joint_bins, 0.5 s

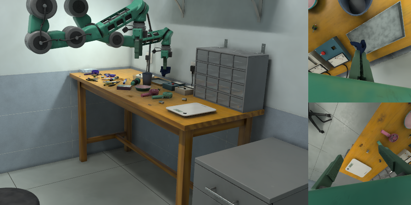R joints -36 -8 92 34 107 163 142, 400 51 1013, 0 0 -100, 0 100 0, 104. L joints 35 29 31 40 137 125 98, 503 588 846, 0 -1 -100, 6 100 -1, 3. Torso joints 269. Base. Camera 687 -1792 1254, -10 96 -26, 99 11 3

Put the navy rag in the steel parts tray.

128 130 133 121 125 131 125 255 143 151 87 111 156 76 151 0 123 128 128 128
